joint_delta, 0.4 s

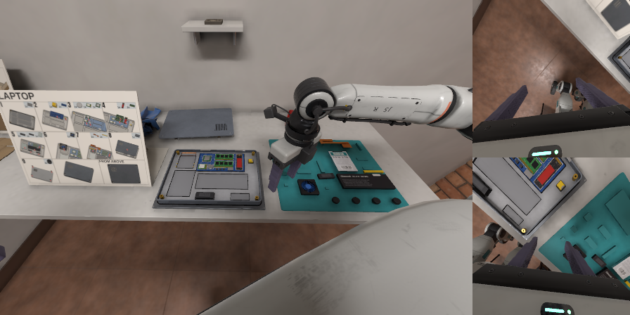R joints 90 70 -90 129 -91 89 47, 347 -276 869, 1 1 -100, 22 -98 -1, 72. L joints 109 80 -84 126 -72 108 -106, 320 340 997, 0 0 -100, 42 -91 0, 128. Torso joints 305. Base. Head -24 47. Camera 143 -33 1274, 62 -28 -73, -41 -91 0

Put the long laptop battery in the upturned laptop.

R476742520491502499033500 L500499500500499501501500 B500500500
